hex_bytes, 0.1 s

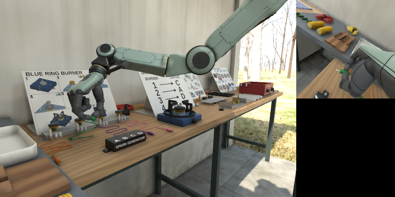R -187 176 597, 12 98 -17, -60 -6 -79, 0, tips 23 41 128, 25 66 130, 8 54 76, -14 51 68. Camera 1152, 0 17 99, 100 0 0

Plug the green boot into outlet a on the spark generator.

7F87EF8077D872B7C5FFF80080F8007FD7F27FF8008077EA800800800
